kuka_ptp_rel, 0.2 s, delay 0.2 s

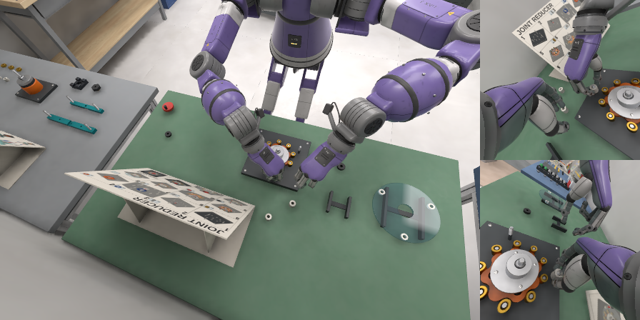R joints 90 11 -61 71 69 -69 -21, 574 70 47, -1 -4 -100, 34 94 -4, 12, tips 15 33 124, 24 61 125, 6 59 125, -10 43 56. L joints 129 53 -113 100 81 -41 23, 577 183 101, 0 0 -100, -87 50 0, 29, tips 15 -25 124, 24 -69 125, 6 -69 125, -10 -40 66. Torso joints 419. Base. Camera 876 135 696, -42 -24 -88, -36 93 -8

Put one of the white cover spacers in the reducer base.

R: GRIP(17.6)
R: SET_thumb({thumb_x 0.0, thumb_y -2.2, thumb_z 0.7})
R: SET_index({index_x 0.4, index_y 2.2, index_z 0.2})
R: SET_middle({middle_x 0.0, middle_y 2.2, middle_z 0.2})
L: GRIP(28.8)
